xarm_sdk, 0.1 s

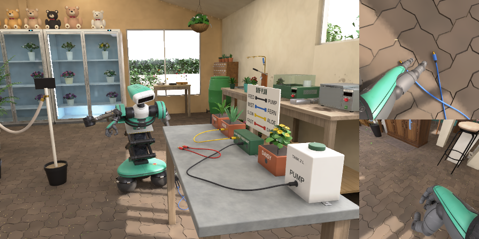R 536 -317 752, 42 20 -88, 9 -98 -18, 13, tips 17 27 107, 17 67 108, 6 43 75, -10 40 66, -21 39 60. L 317 337 80, 79 -2 -61, 56 -39 73, 48, tips 69 -88 86, 34 -146 93, 6 -157 97, -23 -146 96, -49 -124 82. Base. Camera 2652 -460 1324, -92 32 -21, 34 94 -2
right.set_servo_cartesian([536.1, -317.1, 751.5, -168.6, -25.5, 0.2])
right.set_gripper_position(117)
right.move_thumb(17.4, 26.9, 106.6)
right.move_index(17.2, 66.8, 107.9)
right.move_middle(6.5, 43.3, 74.5)
right.move_ring(-9.8, 39.8, 66.0)
right.move_little(-21.5, 38.9, 59.9)
left.set_servo_cartesian([316.7, 336.8, 80.5, 130.1, -17.2, 74.4])
left.set_gripper_position(429)
left.move_thumb(68.8, -87.9, 86.4)
left.move_index(34.1, -145.9, 93.3)
left.move_middle(5.6, -156.9, 97.3)
left.move_ring(-23.2, -146.1, 95.8)
left.move_little(-49.2, -123.8, 82.1)
base.move(0.0, 0.0, 0.0)

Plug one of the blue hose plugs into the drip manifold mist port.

right.set_servo_cartesian([535.6, -316.9, 752.1, -168.6, -25.5, 0.2])
right.move_thumb(17.3, 26.7, 106.7)
right.move_index(16.8, 67.2, 108.2)
right.move_middle(5.8, 44.0, 74.7)
right.move_ring(-9.9, 39.9, 66.6)
right.move_little(-21.3, 38.8, 59.9)
left.set_servo_cartesian([316.8, 337.0, 80.7, 130.0, -17.2, 74.4])
left.set_gripper_position(432)
left.move_thumb(68.9, -88.3, 85.8)
left.move_index(33.4, -146.3, 93.5)
left.move_middle(5.2, -156.3, 97.9)
left.move_ring(-23.2, -148.1, 92.8)
left.move_little(-49.3, -123.4, 82.7)
base.move(-5.1, 7.4, -0.9)
